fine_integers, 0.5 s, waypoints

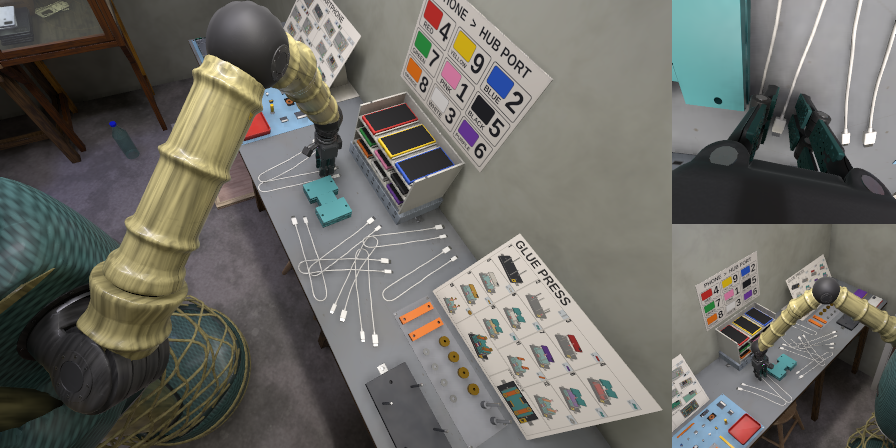R 806 -114 24, 3 -2 -100, 57 82 0, 25. Base. Camera 191 -501 943, 44 21 -87, 59 -80 10
80603,-11420,2439,9234,29616,-198,2524,0,0,0

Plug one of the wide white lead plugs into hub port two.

80526,-11382,1896,9233,29610,-195,2523,-2,0,-5
